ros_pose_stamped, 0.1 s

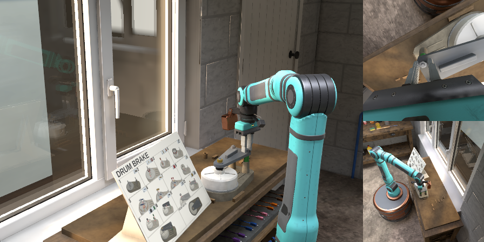R 419 -356 870, 0 0 -100, 21 98 0, 23. Base. Camera -388 1252 1564, 55 -78 -31, -82 -58 1
pose: {position: {x: 0.4193, y: -0.3563, z: 0.8700}, orientation: {x: -0.107, y: -0.994, z: 0.002, w: 0.002}}
gripper: {position: 0.0231}
base: {forward: 0.0000, left: 0.0000, turn_left: 0.000}

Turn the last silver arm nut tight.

pose: {position: {x: 0.4192, y: -0.3571, z: 0.8707}, orientation: {x: 0.197, y: -0.980, z: -0.002, w: 0.001}}
